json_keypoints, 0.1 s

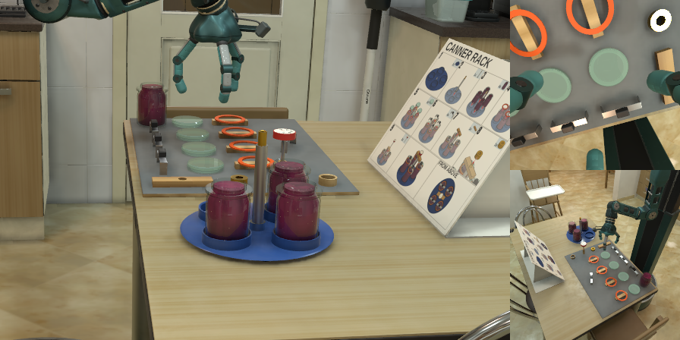R 350 -70 162, 0 -1 -100, -86 -51 1, 103, tips 0 -60 152, 52 30 152, -52 30 152. Base. Camera -175 -1592 509, 36 88 -30, 93 -36 5
{"arm": {"points": [349.9, -69.0, 282.2, 402.9, -38.7, 161.8, 296.5, -101.2, 162.6], "thumb": [0.0, -60.0, 152.1], "index": [52.1, 30.1, 152.1], "middle": [-51.8, 29.9, 152.0]}, "base": [0.0, 0.0, 0.000]}

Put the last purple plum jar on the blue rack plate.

{"arm": {"points": [343.7, -2.7, 277.1, 392.4, 35.4, 157.0, 293.9, -40.1, 157.2], "thumb": [0.0, -60.1, 152.1], "index": [52.8, 30.4, 151.9], "middle": [-52.1, 30.1, 152.0]}}
